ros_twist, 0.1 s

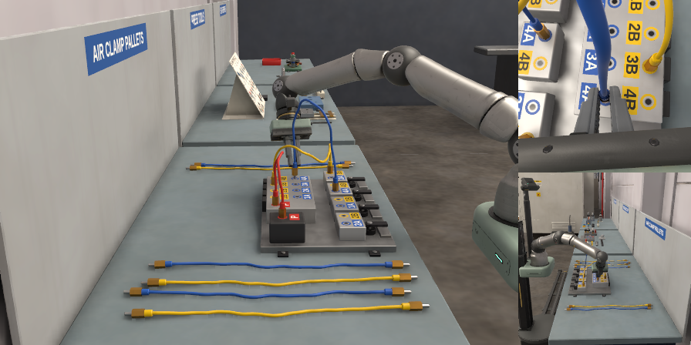R 544 -340 102, -10 56 -82, 98 17 0, 11. Base. Camera 587 1189 552, 3 -95 -30, -100 -3 -2

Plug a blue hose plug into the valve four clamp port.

twist: {linear: {x: -0.001, y: 0.002, z: -0.030}, angular: {x: 0.00, y: 0.00, z: 0.00}}
gripper: {position: 0.000}
cmd_vel: {linear: {x: 0.000, y: 0.000}, angular: {z: 0.00}}
